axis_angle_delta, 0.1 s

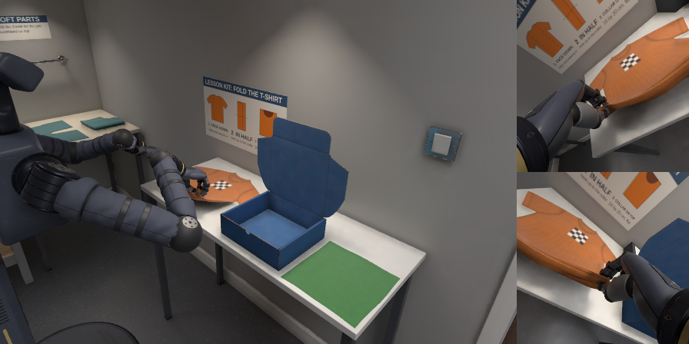R 535 -146 914, 16 -1 -99, 99 -2 16, 0, tips 16 46 121, 21 59 125, 4 59 124, -12 54 122, -28 56 109. L 539 91 914, 15 0 -99, -99 2 -15, 0, tips 18 -47 121, 22 -61 126, 4 -56 124, -12 -53 122, -28 -54 109. Base. Camera -116 -1074 1549, 65 62 -44, 69 -72 1

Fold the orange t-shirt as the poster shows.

right position: -0.1 0.1 2.4; rotation: 0.04 -1.00 -0.01 2.1; thumb: 0.2 2.4 -1.3; index: -0.1 -1.7 -0.7; middle: 0.0 -0.8 -0.4; ring: 0.0 0.0 0.0; little: 0.0 0.0 0.0
left position: -0.1 0.1 2.4; rotation: 0.04 -1.00 0.00 2.1; thumb: 0.2 -2.4 -1.3; index: -0.3 2.1 -0.9; middle: 0.0 0.7 -0.3; ring: 0.0 0.0 0.0; little: 0.0 0.0 0.0
base: 0.0 0.0 0.0
